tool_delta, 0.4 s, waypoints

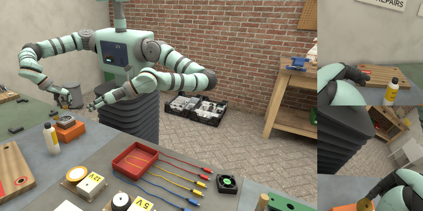R -426 420 796, -1 100 0, 98 1 20, 10, tips 12 24 104, 13 55 105, 5 38 53. L -214 325 650, -71 58 41, 50 0 87, 81, tips 13 10 103, 18 -89 104, 3 -89 105. Base. Camera 544, 1 45 89, 100 -3 0

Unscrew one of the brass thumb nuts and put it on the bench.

R551463532500500547490t501511497i502486496m500500500 L500501500500500500500 B500500500
